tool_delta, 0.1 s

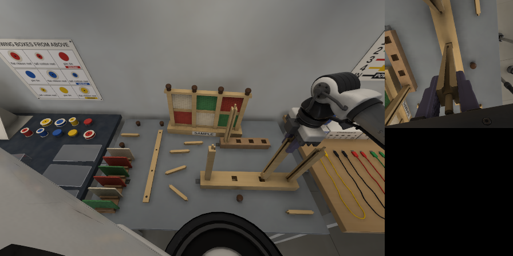R 320 426 305, 0 100 1, -2 1 -100, 23. Base. Head 26 48. Camera 1453, 0 74 67, 100 0 0

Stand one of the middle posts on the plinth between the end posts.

R500501515500500500477 B500500500
